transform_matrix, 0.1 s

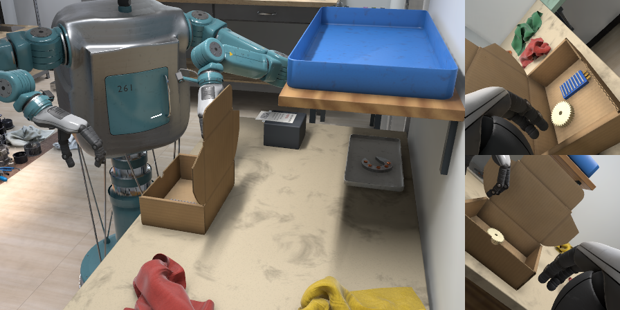R 473 -266 133, 20 15 -97, 78 57 25, 71, tips 15 4 125, 21 89 126, 4 90 125. L 494 53 115, 8 11 -99, -84 55 -1, 60, tips 16 -9 124, 21 -84 125, 4 -85 125. Base. Camera 1494 -510 621, -76 48 -43, 53 85 -1
right matrix: -0.590 0.783 0.195 0.473 0.807 0.571 0.150 -0.266 0.006 0.246 -0.969 0.133; gripper: 0.071; thumb: 0.015 0.004 0.125; index: 0.021 0.089 0.126; middle: 0.004 0.090 0.125
left matrix: -0.540 -0.838 0.080 0.494 -0.831 0.546 0.108 0.053 -0.135 -0.008 -0.991 0.115; gripper: 0.060; thumb: 0.016 -0.009 0.124; index: 0.021 -0.084 0.125; middle: 0.004 -0.085 0.125
base: 0.000 0.000 0.000

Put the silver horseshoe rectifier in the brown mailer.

right matrix: -0.590 0.784 0.195 0.473 0.808 0.571 0.149 -0.266 0.005 0.245 -0.969 0.133; thumb: 0.015 0.005 0.125; index: 0.021 0.090 0.126; middle: 0.003 0.091 0.125
left matrix: -0.550 -0.833 0.051 0.458 -0.830 0.553 0.076 0.100 -0.091 0.000 -0.996 0.115; gripper: 0.061; thumb: 0.016 -0.009 0.125
